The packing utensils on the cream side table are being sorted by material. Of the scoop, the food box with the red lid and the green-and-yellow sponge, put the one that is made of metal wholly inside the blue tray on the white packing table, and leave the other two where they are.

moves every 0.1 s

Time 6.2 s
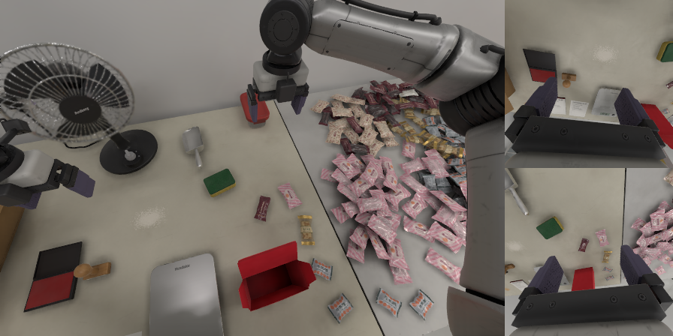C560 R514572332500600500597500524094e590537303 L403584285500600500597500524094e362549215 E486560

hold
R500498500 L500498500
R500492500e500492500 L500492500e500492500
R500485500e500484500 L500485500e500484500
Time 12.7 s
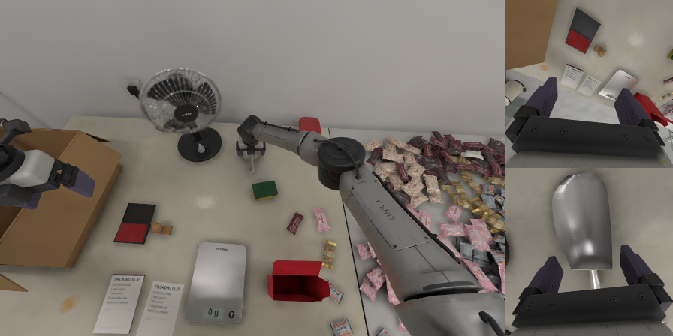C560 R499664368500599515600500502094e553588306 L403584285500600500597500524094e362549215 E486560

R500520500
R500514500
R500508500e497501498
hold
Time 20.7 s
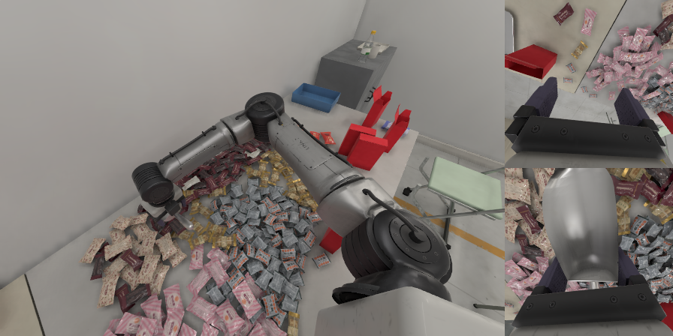C549 R436629318488599509559500580072e510565353 L398587183500600500541500591094e428553108 E434549

B484446499
B485449499
B486453499
B488457499
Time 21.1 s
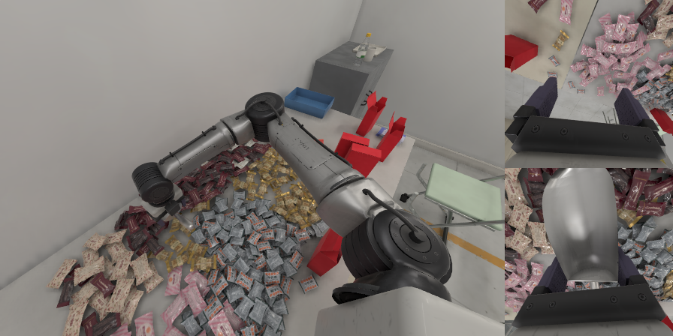C549 R436629318488599509559500580072e510565353 L398587183500600500541500591094e428553108 E434549

B489462499
B490466499
B491471500
B492475500
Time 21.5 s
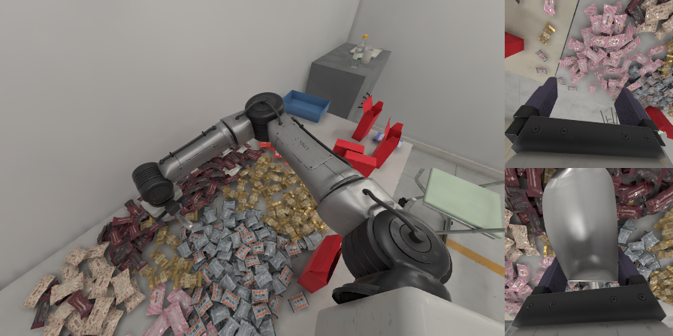C549 R436629318488599509559500580072e509565352 L398587183500600500541500591094e427553107 E434549

B495480500
B496485499
B497491500
hold
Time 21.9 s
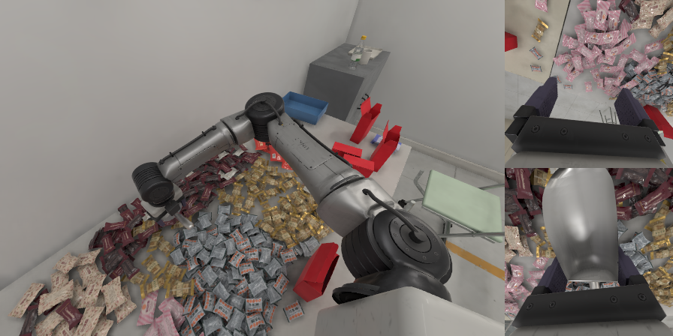C549 R436629318488599509559500580072e510565353 L398587183500600500541500591094e428553108 E434549

B499498500
B498494500
B497488500
B495483500
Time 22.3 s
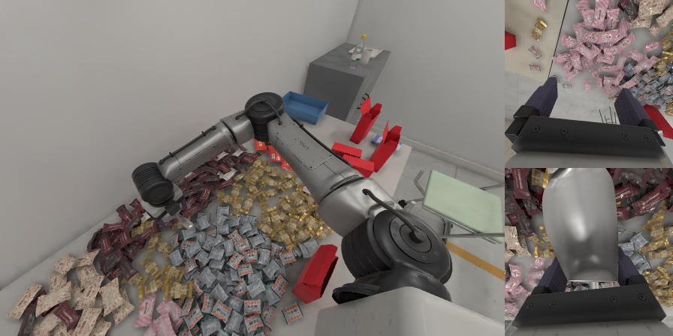C549 R436629318488599509559500580072e510565353 L398587183500600500541500591094e428553108 E434549

B493478500
B492472500
B491468500
B490463500
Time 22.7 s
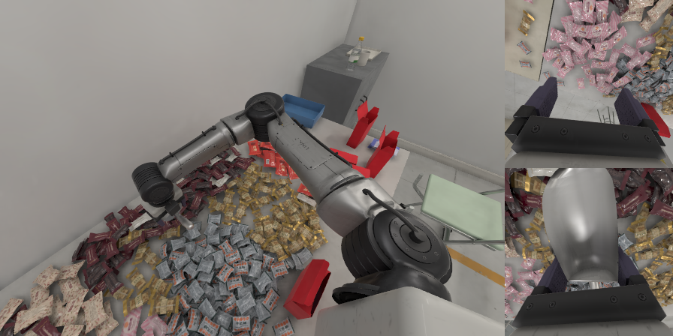C549 R436629318488599509559500580072e509565352 L398587183500600500541500591094e427553107 E434549

B488459501
B486455501
B486452501
B485448500
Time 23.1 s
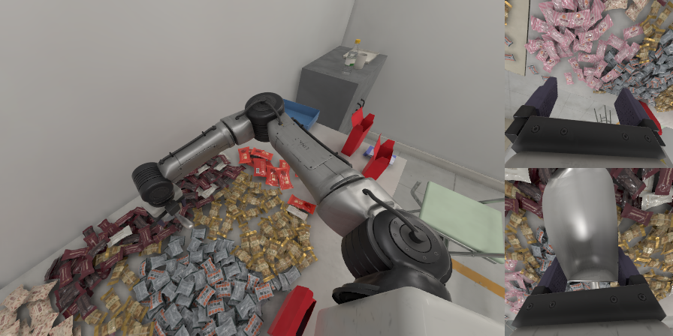C549 R436629318488599509559500580072e510565354 L398587183500600500541500591094e428553108 E434549

B484444500
B483441501
B482439501
B481436501
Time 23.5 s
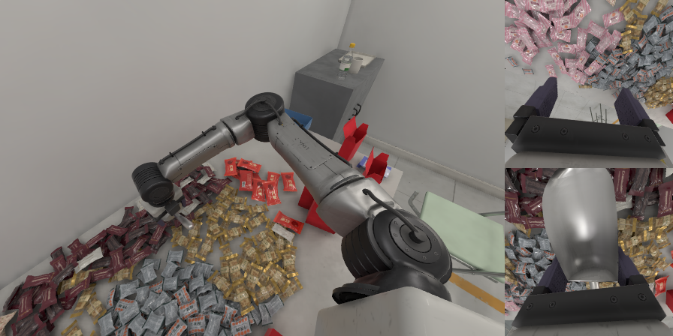C549 R436629318488599509559500580072e508565351 L398587183500600500541500591094e426553106 E434549

B481434501
B480433501
B479432500
B479430500
